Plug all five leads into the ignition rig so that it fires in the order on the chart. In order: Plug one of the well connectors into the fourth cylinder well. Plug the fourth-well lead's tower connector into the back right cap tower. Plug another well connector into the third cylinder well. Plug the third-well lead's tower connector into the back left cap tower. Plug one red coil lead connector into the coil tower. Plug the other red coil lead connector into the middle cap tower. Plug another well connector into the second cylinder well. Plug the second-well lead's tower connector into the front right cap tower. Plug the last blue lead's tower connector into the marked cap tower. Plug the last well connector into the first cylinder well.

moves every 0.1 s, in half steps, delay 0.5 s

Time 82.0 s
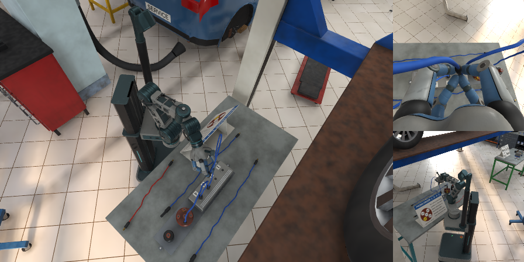C559 R526761346534574442406533488010t500480655i520500656m500509650r492500649e451713431

R496500499502502499500
R468502493506518492500
R439504484511534483500
R422510479514540480500
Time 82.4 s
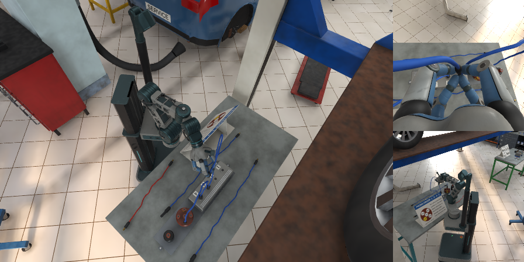C559 R526761346534574442406533488010t500480655i519500656m500509650r492500649e451713431

R421518475514540480500t500521489i463499472
R426532465512538481500i463499471
R430548453511532483500
R444568437507520491500
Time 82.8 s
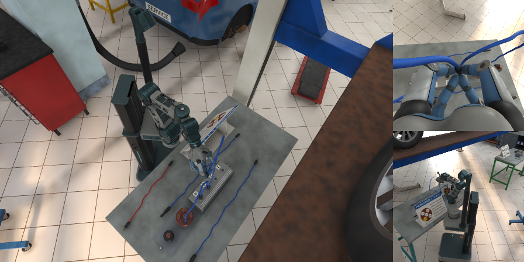C559 R521762344531574441407537497010t500480655i519500656m500509650r492500649e450714432

R460584423503510497500
R475594418i463499472
R482596419i463499472
R494594424i463499472
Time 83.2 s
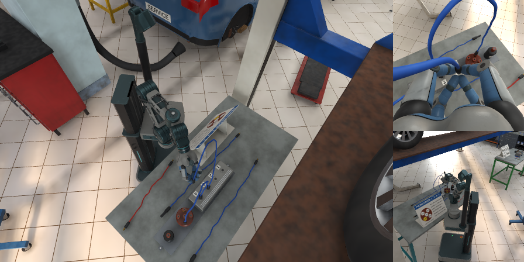C559 R505767338525576440417548526010t500480655i519500655m500509650r492500649e448714436

R509588431i463499472e534502388
R529572449i463499472
R539554471i463499472
R541536485i463499472
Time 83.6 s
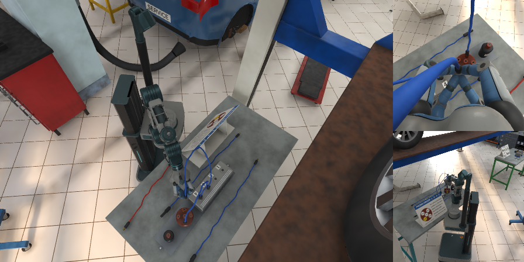C559 R497785322523577441420550534010t500480655i519500655m500509650r492500649e455708425

R535526490i463498472
R519514493i463498472
Ri463498472
Ri463498472
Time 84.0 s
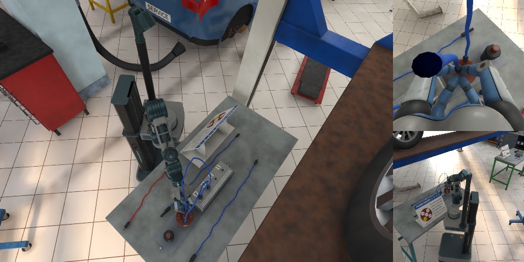C559 R499802309523577441420550534010t500480655i519500655m500509650r492500649e463707402

Ri463498472
Ri463498472
Ri463498472
Ri463498471
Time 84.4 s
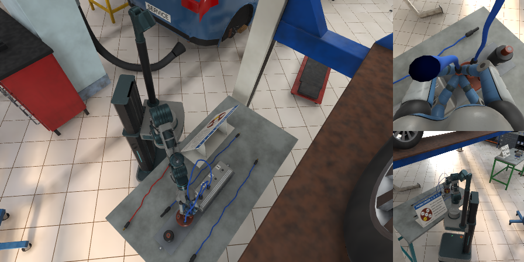C559 R505807307523577440420550533010t500480655i519500655m500509650r492500649e469709396

R501504502i463498471
R501514502499500503500i463498471
R501518502499500504500i463498472
R502512499i463498472
R500508500i463498471
